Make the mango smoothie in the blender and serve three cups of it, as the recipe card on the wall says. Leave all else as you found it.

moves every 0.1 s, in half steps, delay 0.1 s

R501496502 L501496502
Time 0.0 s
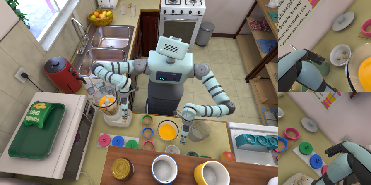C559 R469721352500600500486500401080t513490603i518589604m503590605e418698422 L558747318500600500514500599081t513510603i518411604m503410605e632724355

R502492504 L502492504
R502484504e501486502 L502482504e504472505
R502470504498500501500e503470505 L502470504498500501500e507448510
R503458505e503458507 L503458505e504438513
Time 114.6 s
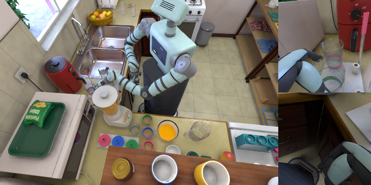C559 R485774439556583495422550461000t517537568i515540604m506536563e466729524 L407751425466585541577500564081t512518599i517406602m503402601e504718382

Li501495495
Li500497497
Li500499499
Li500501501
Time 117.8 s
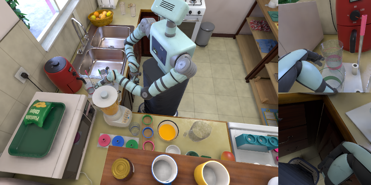C559 R484774439556583495422550461000t517537568i515540604m506536563e466729524 L408748426467585542579500562081t512510603i518409604m503417606e504718382

L555464512501524501500e521510459
L571468511500530500500e528512452
L583472504500536500500e538510439
L596474494501542499500e546506425
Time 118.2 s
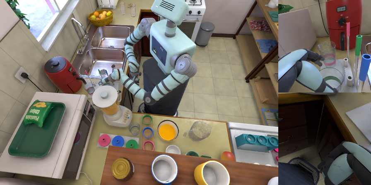C559 R485774439556583495422550461000t517537568i515540604m506536563e466729524 L421742428475584547589501546081t512510603i518409604m503417606e509720373

L607480483501546499500e555498413
L613486474501550499500
L614488464500552500500
L614492458499552499500
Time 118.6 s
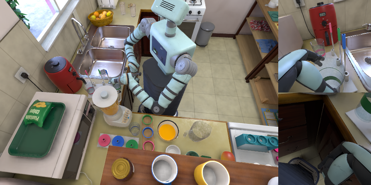C559 R485774439556583495422550461000t517537568i515540604m506536563e466729524 L445738424493584553599501512081t512510603i518409604m503417606e521720355

L614496456500552497500
L613498451501552499500t501489503i499510503
L610500449501550499500
L607502446501550499500e579450446
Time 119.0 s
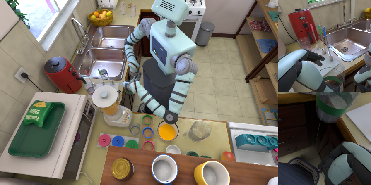C559 R485774439556583495422550461000t517537568i515540604m506536563e466729524 L470738414513585551597501474081t512510603i518410604m503417606e538711336

L606502444501552499500e578454459
L606502444500552497500e575458467
L604504443500552497500
L603506442501552499500
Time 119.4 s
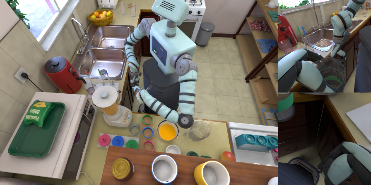C559 R485774439556583495422550461000t517537568i515540604m506536563e466729524 L494739401532585543580500440081t513511603i518410604m503417606e556701326

L603506439500550500500
L603508439499550499500
L603508439500552497500
L602508437501552499500
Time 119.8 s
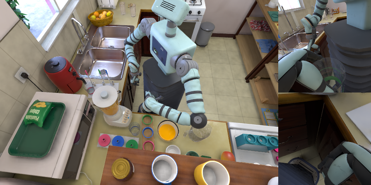C559 R485774439556583495422550461000t517537568i515540604m506536563e466729524 L517742387545585528552501414081t513511603i518410604m503417606e570692323

L600508436500552500500
L599510435499552499500
L599510435499552499500
L597510433499550499500
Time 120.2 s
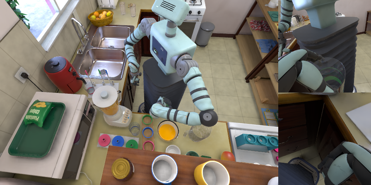C559 R485774439556583495422550461000t517537568i515540604m506536563e466729524 L537744374551585512520501402081t513511603i518410604m503417606e580683322

L594510436499548499500
L590510437499548499500
L579510440499544499500
L565508449499536499500
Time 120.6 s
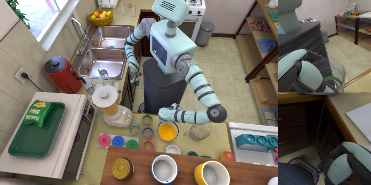C559 R485774439556583495422550461000t517537568i515540604m506536563e466729524 L560748357552585490480501402081t513510603i518410604m503417606e587673324

L545512463499526499500
L528516477499516499500t499489503i499508503m501504500
L513514490497508500500
L504510499
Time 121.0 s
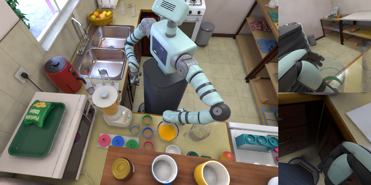C559 R485774439556583495422550461000t517537568i515540604m506536563e466729524 L568751350550585482464501407081t513511603i518410604m503417606e590670325

hold
L500500503
hold
hold
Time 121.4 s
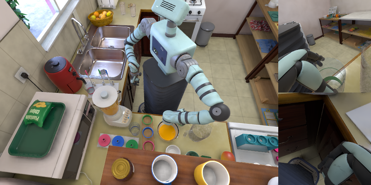C559 R485774439556583495422550461000t517537568i515540604m506536563e466729524 L568752349549585481463500407081t512512603i518410604m504418606e590671325

hold
hold
hold
hold
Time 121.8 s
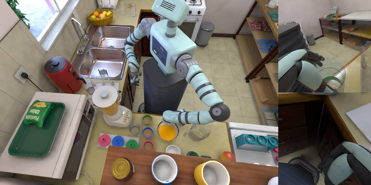C559 R485774439556583495422550461000t517537568i515540604m506536563e466729524 L568752349549585481463500407081t512512603i518410604m504418606e590671325

hold
hold
Lt501488503m500503500
hold
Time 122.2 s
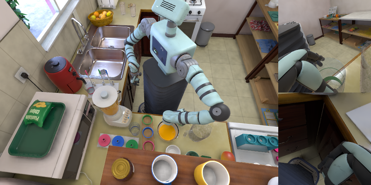C559 R485774439556583495422550461000t517537568i515540604m506536563e466729524 L568752349549585481463500407081t512512603i518410604m504418606e590671325

hold
Ri500498500
Rt500500503i499504502
Rt498495520i498524504m499504511
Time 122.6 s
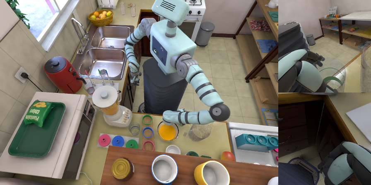C559 R485774439556583495422550461000t517537568i515539604m506536563e466729524 L569752349549585481463501407081t513510603i518410604m504418606e590671325

Rt497476533i499549498m498526530
Rt497451529i502562487m498552532
Rt496437504i505552481m499563518
Rt498453492i503530483m500554499
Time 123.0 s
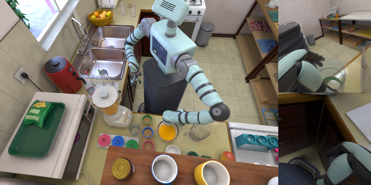C559 R485774439556583495422550461059t514507603i514590603m503568596e466729524 L569752349549585481463501407081t513510603i518410604m504418606e590671325

Rt498474488i503511490
Rt500489492m500513495
hold
Rt501498497
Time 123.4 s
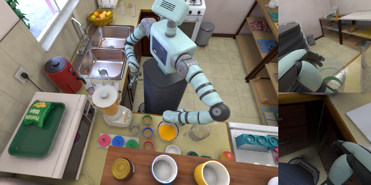C559 R485774439556583495422550461080t512470591i518609590m503610591e466729524 L569752349549585481463501407081t513510603i518410604m504418606e590671325

L501496501500500500500
hold
hold
hold
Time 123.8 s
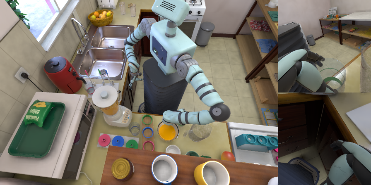C559 R485774439556583495422550461080t513469589i518610590m503610591e466729524 L569752349550585481463501407081t513510603i518411604m504418606e590671325

R492494500t500501502i500499501m500498501 L499500501t500491502i499507502
R480488497500502503500t500507507i500493506m500493506 Lt500496501i500503501m500501500
R465480493500506506500t500511509i500489509m500488509 L501500501t500501500i500499500m500499500
R448472488500510508500t500511508i500489508m500489508 Lm500498500
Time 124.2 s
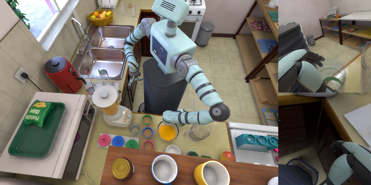C559 R482773438554584494421549462080t513472592i518606593m503607594e465729524 L569752349550585481463501407081t513511603i519411604m504418606e590672325

R429464483501512510500t500504503i500499500m500500499 L500498500t500501500i499498499m500497500
R416456482501514510500t500508504i500494502m500498500 Li499497499m500497500
R409450481500516511500t500496497i500498502m500498502 L501496501t500502499i499495497m500495500
R402448479500516514500t500499499i500498502m500497503 Lt500507496i500489492m500488496
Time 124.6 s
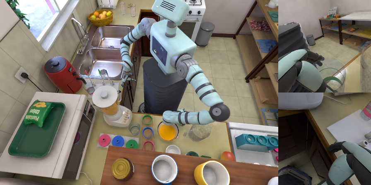C559 R465765434547587490414543471080t513481599i518598598m503601598e458724520 L568752349550585481463501407081t513514602i518408603m504415606e590671325

R399444479499518516500t500499500i500500501m500498502 L500492503t500510493i500485489m500486493
R398442481499520516500 L499486504t499507495i500488491
R400442482497520517500t500507503i500494502m500496501 L494474506t497501499i500497498
R400444485497520517500t500517505i500487504m500492502 L492462506t500499500i500504503m500497499
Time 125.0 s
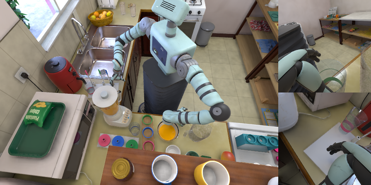C559 R442753428536592483407533484080t513481599i518597599m503598600e449716515 L568750349550585481463501407081t512523597i518394594m504402600e590670325

R398446486497522517500t499500500i500501500m500501500 L490454507t501498500i500506504
R397446491496524518500t500496498m500503499 L489450509
R397450493494526520500 L490458507
R394458496493528521500 L494470506
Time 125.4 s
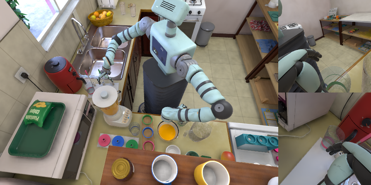C559 R418742425520595476402521500080t513484600i518596600m503597601e443708510 L565741350549585481463500407081t513521597i518400598m504399599e590664325

R394470502492528523500 L497482503
R397480508490528521500t500499500
R412490512492526520500
R429498514492522517500
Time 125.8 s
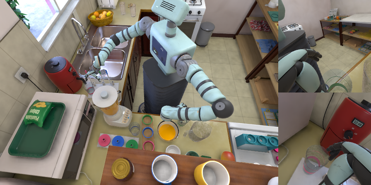C559 R394736425500595468402507520080t513482599i518597600m503598600e440704505 L565738350549585481463501407081t513521597i518400598m504399599e590661325

R452504512493516513500
R475504509496510510500
R490502504
hold
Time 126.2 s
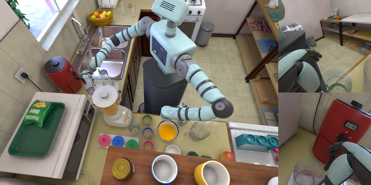C559 R384737427489593465405500530080t513482599i518597600m503598600e440704504 L565738350550585481463501407081t513521597i518400598m504399599e590661325

R503498503
hold
hold
hold
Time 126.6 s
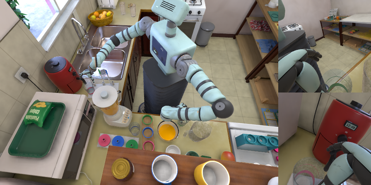C559 R384737427489593465405499530080t513482599i518597600m503598600e440704504 L565738350550585481463501407081t513521597i518400598m504399599e590661325

R501498504 L501496504
L501496507
hold
hold
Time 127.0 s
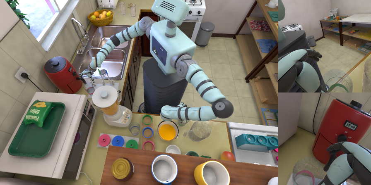C559 R384737427489593465405500530080t513482599i518597600m503598600e440704504 L565738351550585481463501407081t513521597i518400598m504399599e590661325

L500498503
hold
hold
hold
